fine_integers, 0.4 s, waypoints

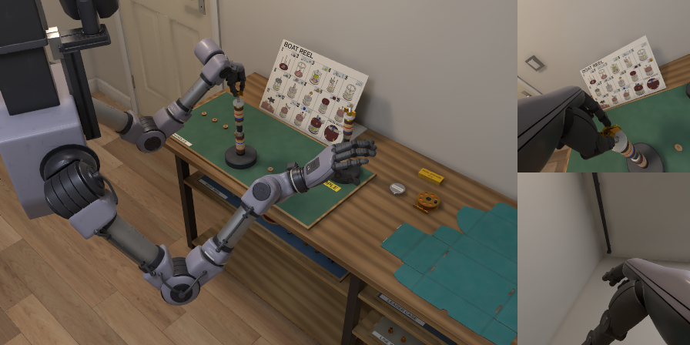R 684 -318 495, 92 -36 -18, 16 -9 98, 96, tips 15 -12 123, 26 105 124, 5 106 125, -16 106 122, -40 102 103. L 605 363 313, 7 -5 -100, -75 -66 -2, 6, tips 15 -32 125, 22 -61 126, 5 -44 65, -12 -42 58, -28 -40 52. Base. Camera 94 -1194 1369, 26 71 -66, 93 -36 -1
68437,-31803,49514,15322,10227,8749,9600,1503,-1206,12306,2592,10545,12443,500,10635,12531,-1610,10621,12173,-3973,10204,10317,60511,36347,31324,28469,-12859,1387,567,1535,-3170,12454,2164,-6062,12585,500,-4411,6497,-1164,-4182,5773,-2771,-4008,5202,0,0,0

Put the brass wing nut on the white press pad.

68439,-31798,49513,15323,10225,8751,9600,1499,-1201,12307,2592,10539,12445,500,10631,12533,-1610,10615,12175,-3972,10200,10320,60515,36330,29872,28474,-12858,1398,0,1683,-3824,12303,2055,-5440,12401,500,-4409,6507,-1177,-4179,5782,-2772,-4005,5208,6,-1,0
